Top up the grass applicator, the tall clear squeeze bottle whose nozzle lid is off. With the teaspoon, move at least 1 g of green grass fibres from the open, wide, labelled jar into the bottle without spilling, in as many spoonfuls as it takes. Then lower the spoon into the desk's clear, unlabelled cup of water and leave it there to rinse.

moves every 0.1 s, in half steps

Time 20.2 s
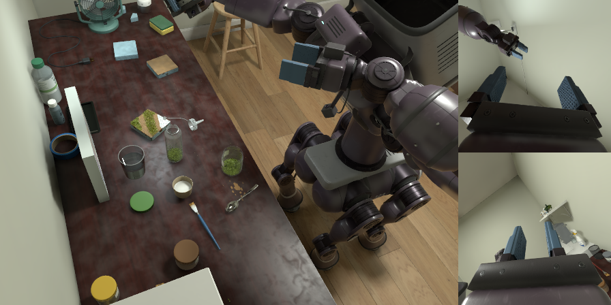C551 R482614443497451413416549476036e489670566 L535624409408508538461475411094e636638330

R502546404491500464500e472466430
R512558400498502466500e472470424
R518566403504504469500e475474424
R525574407511504473500
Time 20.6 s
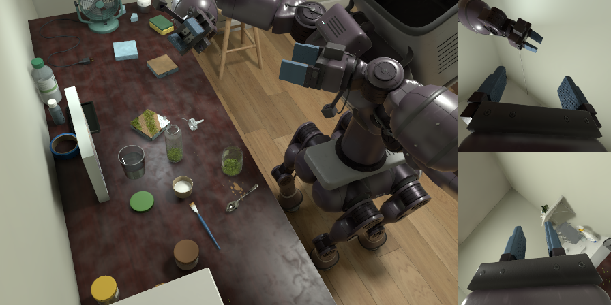C551 R485625423485452413429566476036e483665551 L535624409408508538461475411094e636638330

R532578414516504476500
R539582422519504479500
R544588427522504482500e489484430
R547594433526506486500
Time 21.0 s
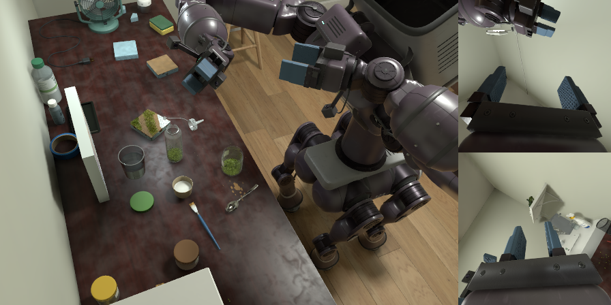C551 R493642408477467409438578487036e480663536 L535624409408508538461475411094e636638330

R551594440529506489500
R554598449531504492500
R555602456533504494500e500488436
R553606463534506498500e503484436
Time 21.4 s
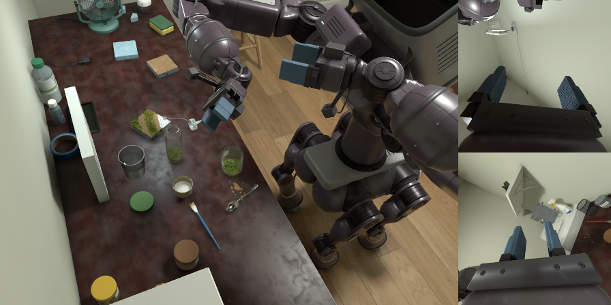C551 R503662398472488405442581506036e479660523 L535624409408508538461475411094e636638330

R554606470537506501500e504486435
R556608480540504504500e507490438
R553610489539504507500e508492439
R550606497538504508500e510490441
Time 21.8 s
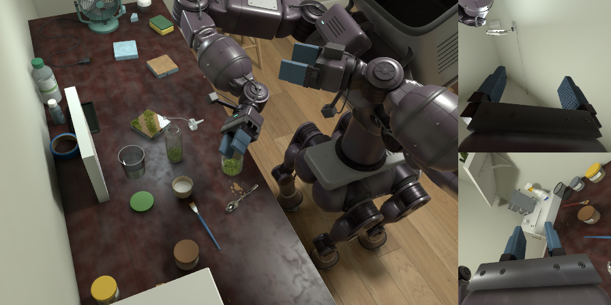C551 R514684395469512406440574529036e480658510 L535624409408508538461474411094e636638330

R548604504539504509500e511492442
R541602511539502512500e511494445
R534596515539502515500e514494448
R529590522539502515500e514496451
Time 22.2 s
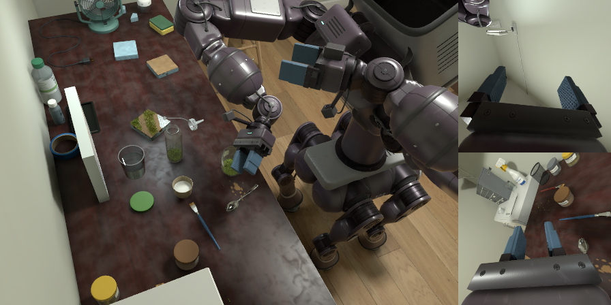C551 R521704397465533412434558548036e482658499 L535624409408508538461475411094e636638330

R526582527538504516500e515494452
R523580533536502518500e515498455
R516578534535502519500e517498457
R513574537535502519500
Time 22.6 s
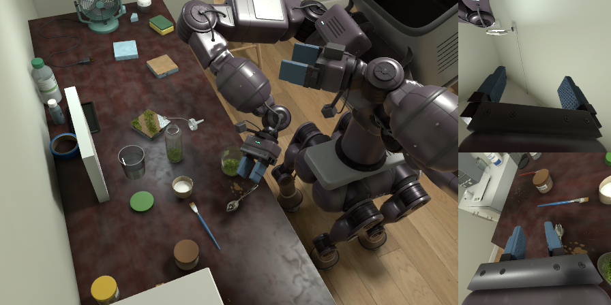C551 R525720404458548423429535561036e485657490 L535624409408508538461475411094e636638330

R513572540536502521500
R512572541536502521500
R512570541535502519500
R512560536529502516500
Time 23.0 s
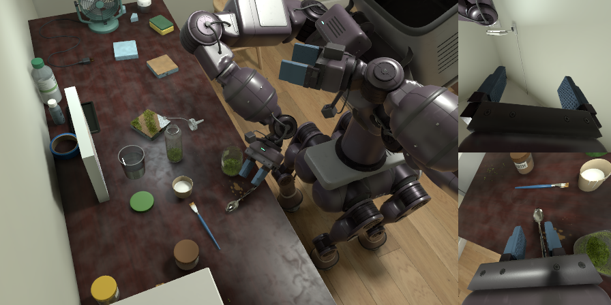C551 R528734412450559437427509567036e489659481 L535624409408508538461475411094e636638330

R509544527522500512500
R504528516515500507500e512502478
hold
hold
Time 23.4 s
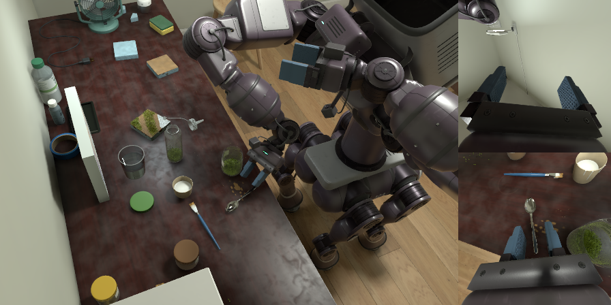C551 R528739415447562442426500568036e491660476 L535624409408508538461475411094e636638330

R500500500
hold
R500502500500500500490
R499508496
R499516490
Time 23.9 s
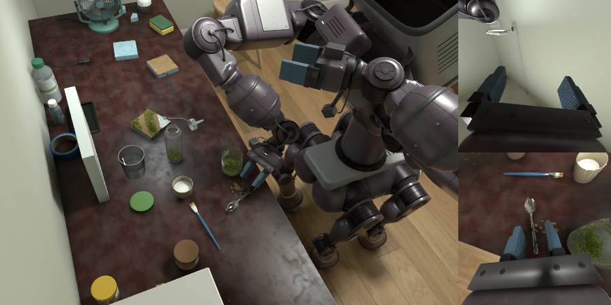C551 R528740414447562442426500568036e491661476 L535624409408508538461475411094e636638330

R498530483
R496538479
R496538484
R499530493
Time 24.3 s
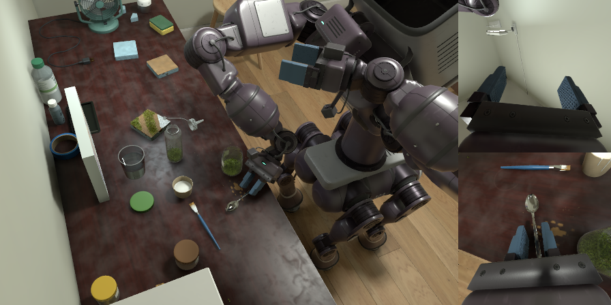C551 R528747411447562442426500568026e492666473 L535624409408508538461475411094e636638330

R500520500
R500512500
R500506500
R500506500500500500500
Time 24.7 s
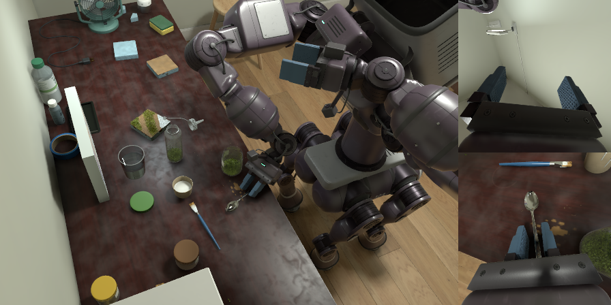C551 R528749411447561442426500568026e492668473 L535624409408508538461474411094e636638330

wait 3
R500504500501500499474
R500502500
R500500500
hold
hold
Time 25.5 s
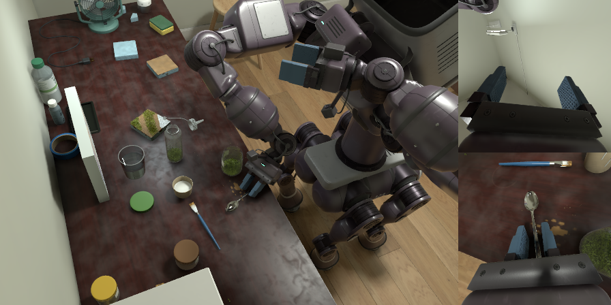C551 R528749411447562442426500568026e492668473 L535624409408508538461475411094e636638330

hold
hold
hold
hold
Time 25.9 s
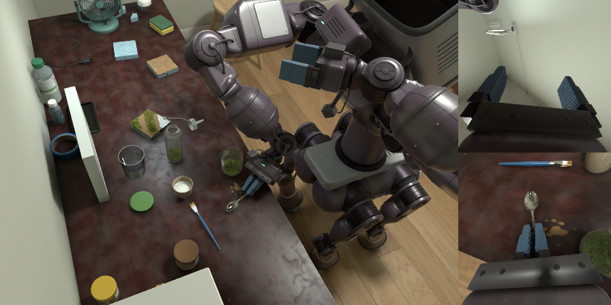C551 R528749411447562442426500568007e492668473 L535624409408508538461475411094e636638330

hold
hold
Le504494504
hold
Le513488507
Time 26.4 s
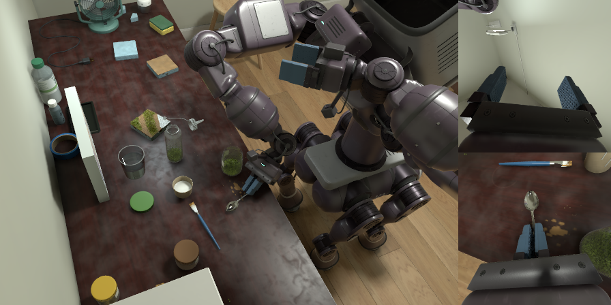C551 R528749411447562442426500568007e492668473 L535624409408507538461474411094e637638330

Le514486509
Le517484512
Le514484512
Le515482513
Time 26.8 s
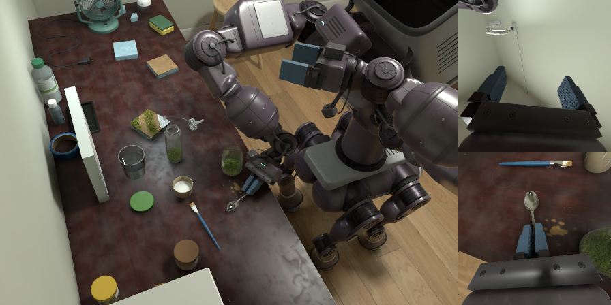C551 R528749411447562442426500568007e492668473 L535624409408508538461475411094e639635332

Le518480516
R500498500 L497502497
R500486500 L488512484503500500500
R499470499 L474524467506500500500
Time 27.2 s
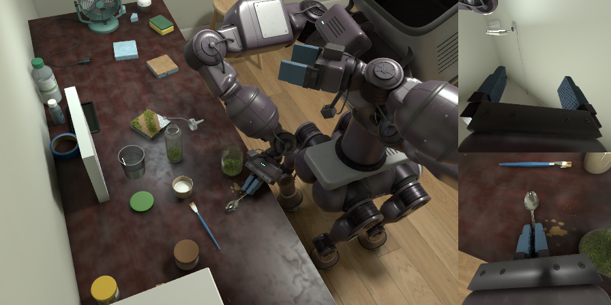C551 R528748411447562442426500568007e492668473 L534624408408507538461475411094e641633334

R497450500 L460540447509502497500
R491432503501506499500e498440516 L448556434510504499500
R472418508504516496500e497428528 L442572434511504497500e457600455
R453412512506526494500e493424542 L442582436511504497500e465590467
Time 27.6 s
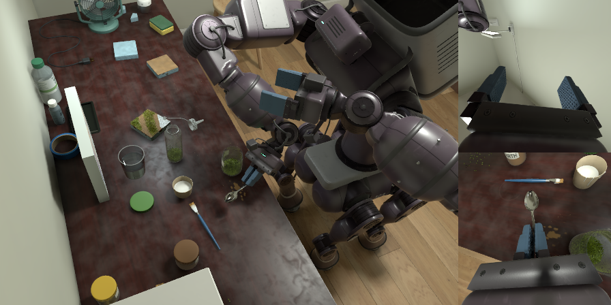C551 R525735412445563445430500571007e491657477 L525635397409506541459482411094e633650325

R439408520506532492500e490424556 L446588452510506496500e471582475
R437408527506532492500 L451596463509510497500e469586479
R434414530506528492500 L454606475507510496500e471576484
R435416537506526492500 L456608486506512494500e472566488
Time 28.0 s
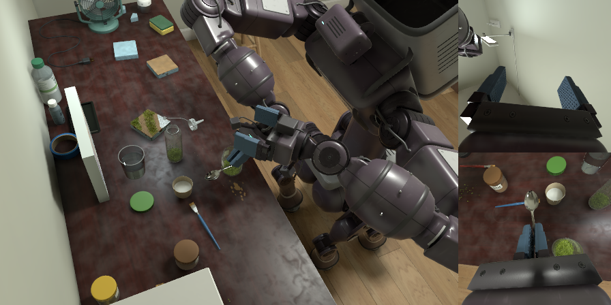C551 R515719416439568459444500583007e489642489 L516652389411505545454487412094e627666321

R438416551503526492500 L465606503506514494500e470554492
R445424564503526492500 L470612509506514494500e470548495
R447440578503526492500 L476614518503516494500e468540498
R455450589504526493500 L481612529502518493500e465528498
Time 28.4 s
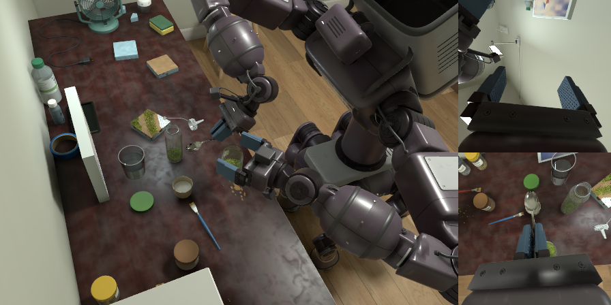C551 R501702428437573473462501592007e488632508 L508677390417506555445493417094e621677320

R462460600504524493500 L491610539502518493500
R469470595504522493500e496500603 L495610544502520496500e456508500
R478482579503518494500e492516585 L503610550500522494500
R486492552502512496500e496516554 L510608554500522494500
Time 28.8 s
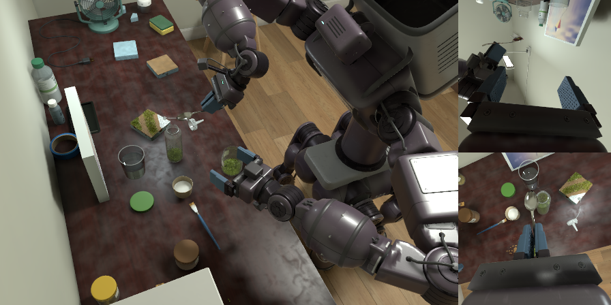C551 R495696447437576484476500597007e488631527 L507698399425508566433495426094e612680320

R495498524 L518606557499522493500
L524604557500524494500
L531598562499526496500
L538598563497526494500
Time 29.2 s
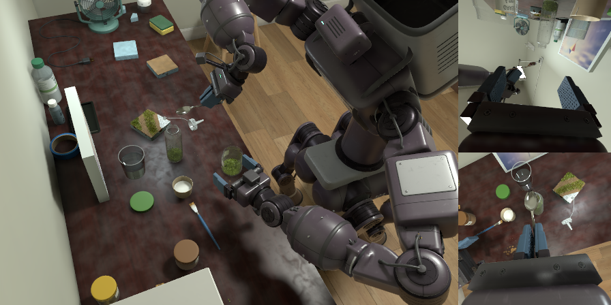C551 R494695450437577486478500598007e488632531 L512719411438510577422498437094e603685321

L544594560497526494500
L544584555497524494500
R500500500 L537564542497520497500
L525542529499514499500
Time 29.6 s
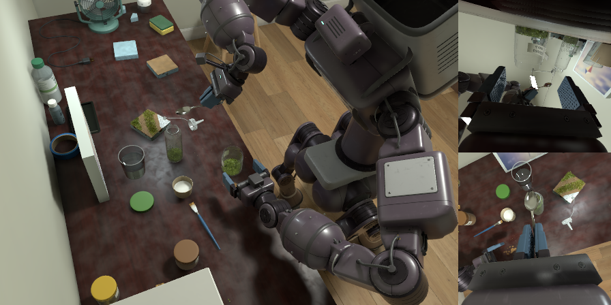C551 R494695450437577486478500598007e488632531 L520736421451513586413499451094e595691324

L512520513
hold
hold
L500500500
hold
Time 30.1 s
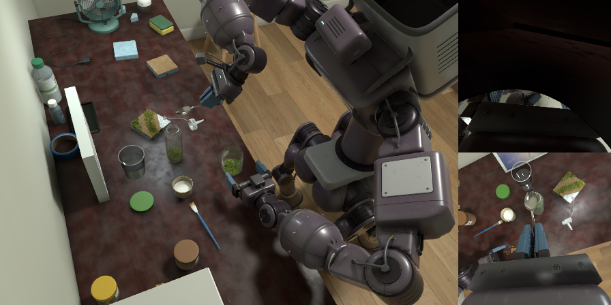C551 R494695450437577486478500598007e488632531 L522738423454514588411500454094e593692324

L496504507
L491506517499500499500
L481510535
L472512549
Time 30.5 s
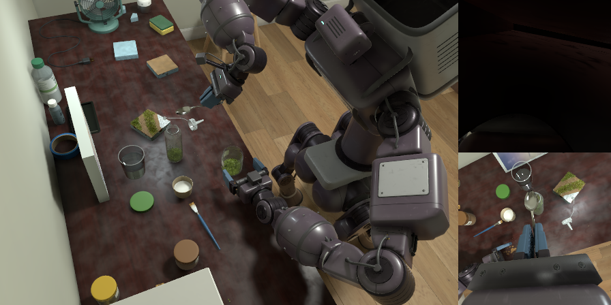C551 R494695450437577486478500598007e488632531 L520740428454514588411500454094e591695325

L469512554
L472508552
L481504538
L488500525
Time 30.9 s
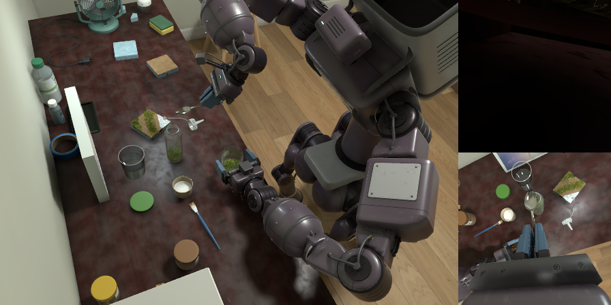C551 R494695450437577486478500598007e488632531 L515741437454514588411500454094e583703330

L494500511
hold
hold
L500500500500500500464
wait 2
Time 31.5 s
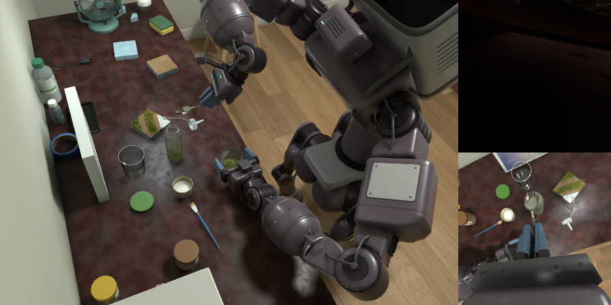C551 R494695450437577486478500598007e488632531 L514741438454514588411500454094e582705331

hold
hold
hold
hold
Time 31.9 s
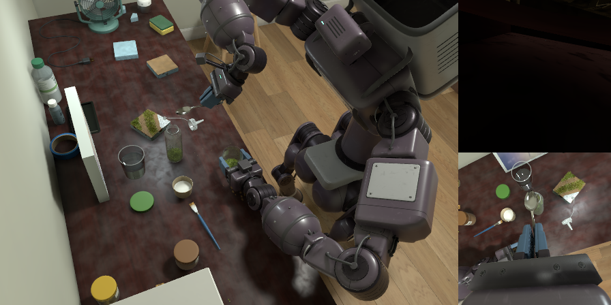C551 R494695450437577486478500598007e488632531 L514741438454514588411500454063e582705331

hold
L500500500500500500492
L500496500
L500486500
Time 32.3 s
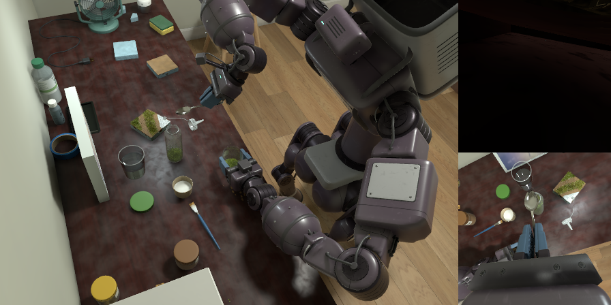C551 R494695450437577486478500598007e488632531 L514741438454515588411500454063e582705331

L499468499
L494448497498502504500
L485432495494502511504
L472426494490506521500
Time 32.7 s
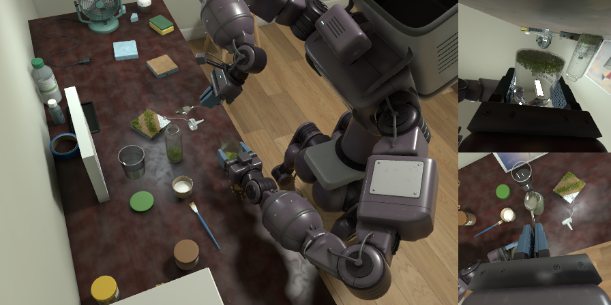C551 R494695450437577486478500598007e488632531 L512730437454514588411494455063e581698330

L459426489487508529500
L452430488485508534500
L452434488484508535500
L452438488484508535500
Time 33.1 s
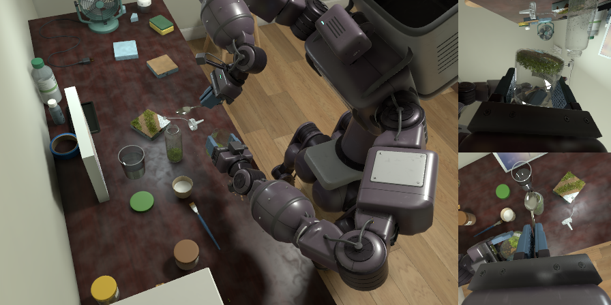C551 R494695450437577486478500598007e488632531 L503716435456513589413469462063e575684330

L452444488485508534500e470430512
L454450489486508535500e470436515
L452454488486508535500e473444518
L452462488486508535500e476458518
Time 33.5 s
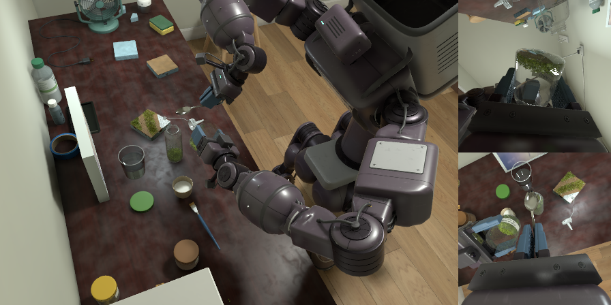C551 R494695450437577486478500598007e488632531 L493706432459512590421446471063e570671333

L452468488486508535500e476466518
L454480489488508534500e473474518
L452486488489508535500e471480519
L452492488489508535500e471488522
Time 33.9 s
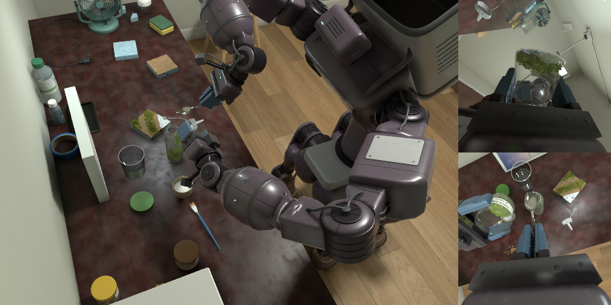C551 R494696449437577486478500598007e487632531 L483703430462509592436426481063e564665336

L452496488491508537500e471498522
L455506488491508537500e470504523
L454518486491508537500e465510525
R497502500 L451522486491508537500e463512527
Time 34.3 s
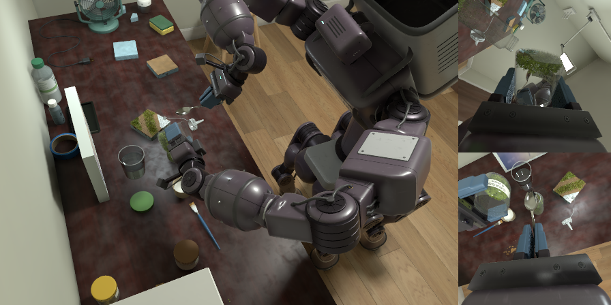C551 R494696449437577486478500598007e488632531 L474704427465506594456411489063e558665341

R500500497 L454524489491508537500e463516530
R498504483 L454528489492508535500e464526532
R497516465 L454536486492508535500e462528536
R500534442 L454542486493508537500e459534539
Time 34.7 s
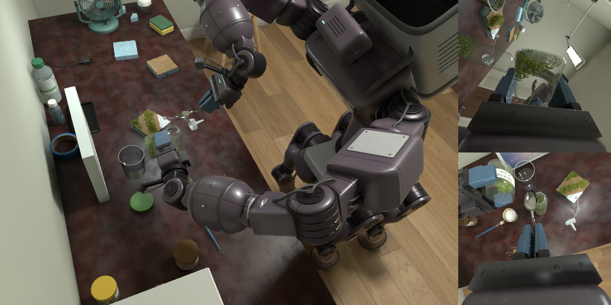C551 R494697445437577486478500598007e487633527 L465711425470503595479402497063e551670348

R506546428500502497500 L456538489494506534500e461528540
R509550420 L468530492497504525500e468522533
R506546422 L479518492497504517500e478512524
R492536439500500497500
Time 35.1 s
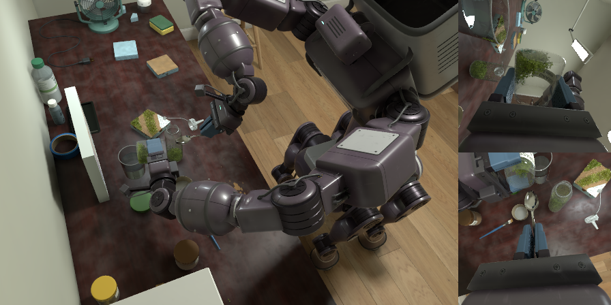C551 R495707430438578487480500598007e486638509 L459716423473501596496400500063e544674355

R474522458500500494500
R464508479500500492500 L499500501
R462500492500500494500
R468498498500500494500
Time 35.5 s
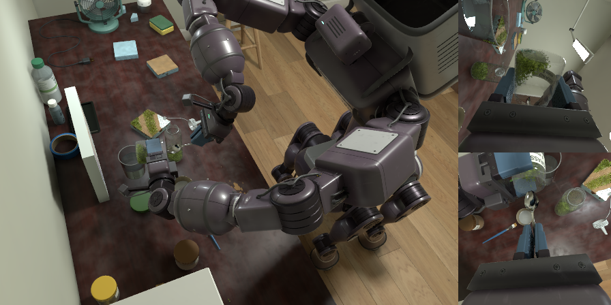C551 R488709425442580488480500598007e485642507 L458716423473501596496400500063e544674355

R479500498
hold
L501498499
hold
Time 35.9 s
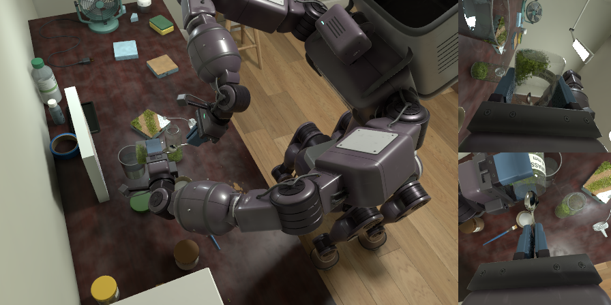C551 R486709425443581488480501598007e484642508 L459716423473501596496400500063e544675355

L500500500
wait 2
R500498500
hold
R497500500
R493504498501500499500
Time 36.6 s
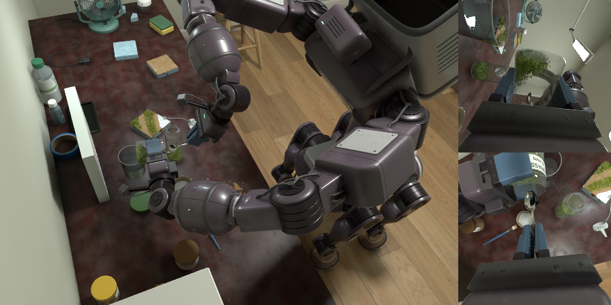C551 R486709425443581488480501598007e484642508 L459716423473501596496400500063e544675355

R486510497502500496500
R475516494500500494500
R465518492500500492500
R461516493
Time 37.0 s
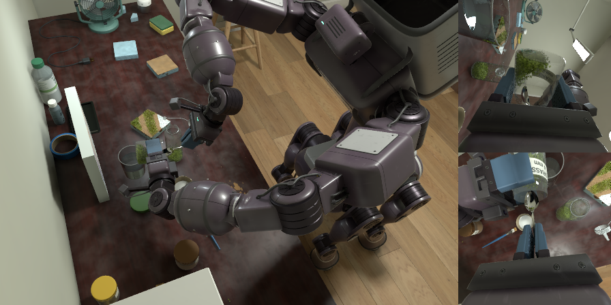C551 R481711424446583488480501598007e483645509 L459716423473501596496400500063e544675355

R462510495
R466504496
R469502496e501498501
R470502498
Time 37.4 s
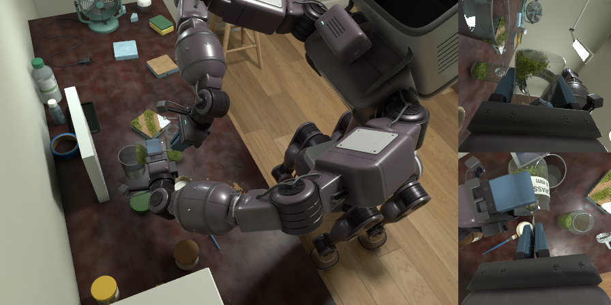C551 R474713423447584488480501598007e483646509 L458716423473501596496400500063e544674355

R476502498498502504500
R486506500497502514500
R494510500495500527500
R500508500495500535500
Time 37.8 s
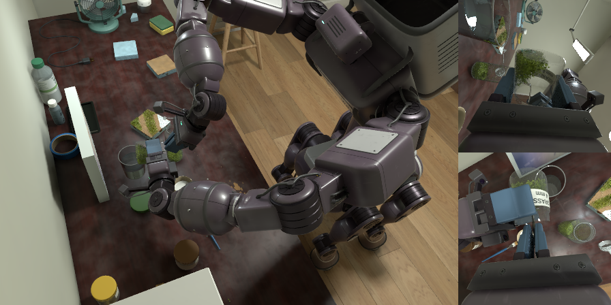C551 R471714423440579487480501598007e483647509 L458716423473501596496400500063e544675355

R506504500495500535500
R507502499495500530500
R506498500495500518500
R504488502500500497500
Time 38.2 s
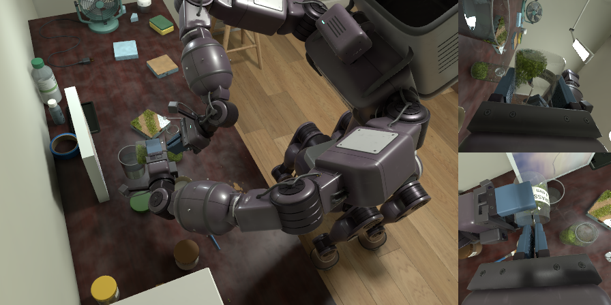C551 R472714423425565484480501598007e483647505 L458716423473501596496400500063e544674355

R507480502505500476500
R508476500508500465500
R510482502506500469500
R521494502502500490500e503488503
